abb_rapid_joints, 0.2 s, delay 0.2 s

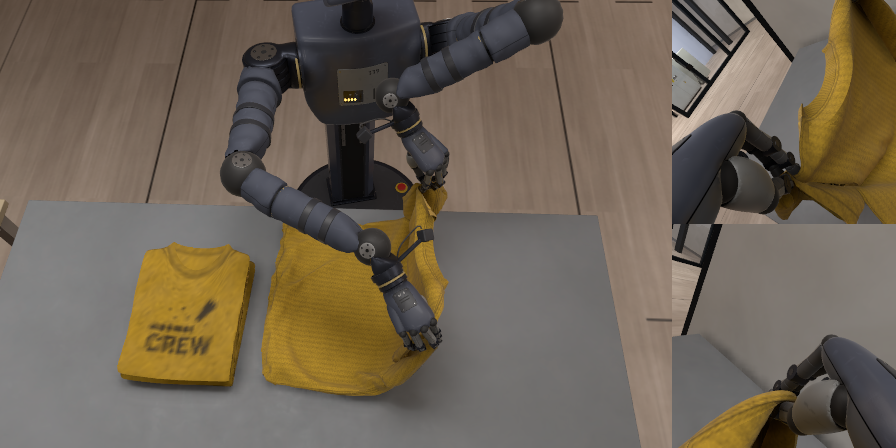R joints 98 17 -98 69 -129 35 -112, 761 20 1073, 39 32 -86, 87 17 46, 0, tips 16 39 125, 23 50 125, 8 49 126, -12 47 122, -28 49 109. L joints 141 17 -113 130 92 -89 134, 408 87 1073, 12 8 -99, -84 -52 -15, 0, tips 12 -44 122, 24 -52 126, 4 -56 125, -12 -49 122, -28 -50 109. Torso joints 654. Base. Camera 1073 -184 2179, -48 5 -88, 16 99 -4
T_ROB_R: MoveAbsJ [98.3,17.1,-97.8,69.1,-129.2,35.3,-111.6], vmax, fine, tool0;
T_ROB_R: g_MoveTo 0.0;
T_ROB_R: Set_thumb [15.7,38.7,125.3];
T_ROB_R: Set_index [22.5,49.6,125.5];
T_ROB_R: Set_middle [7.9,49.0,126.0];
T_ROB_R: Set_ring [-12.4,46.7,122.0];
T_ROB_R: Set_little [-28.0,48.9,109.5];
T_ROB_L: MoveAbsJ [140.5,17.0,-113.3,129.8,92.3,-89.0,133.5], vmax, fine, tool0;
T_ROB_L: g_MoveTo 0.0;
T_ROB_L: Set_thumb [11.5,-44.3,122.4];
T_ROB_L: Set_index [23.5,-51.8,125.8];
T_ROB_L: Set_middle [4.1,-55.9,124.8];
T_ROB_L: Set_ring [-12.5,-48.8,121.6];
T_ROB_L: Set_little [-27.6,-50.2,109.5];
Set_torso [653.9];
Set_base [0.0,0.0,0.0];

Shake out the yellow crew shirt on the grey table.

T_ROB_R: MoveAbsJ [98.6,24.0,-97.7,74.6,-131.5,37.3,-109.2], vmax, fine, tool0;
T_ROB_R: Set_thumb [19.5,73.5,108.1];
T_ROB_R: Set_index [18.3,30.0,116.5];
T_ROB_R: Set_middle [4.7,39.1,120.0];
T_ROB_R: Set_little [-27.5,49.5,109.5];
T_ROB_L: MoveAbsJ [139.1,13.5,-111.5,126.7,91.4,-88.2,131.6], vmax, fine, tool0;
T_ROB_L: Set_thumb [18.8,-69.8,109.3];
T_ROB_L: Set_index [19.2,-34.6,117.8];
T_ROB_L: Set_middle [4.6,-48.6,121.6];
T_ROB_L: Set_ring [-12.9,-49.4,121.2];
Set_base [0.0,0.0,4.1];
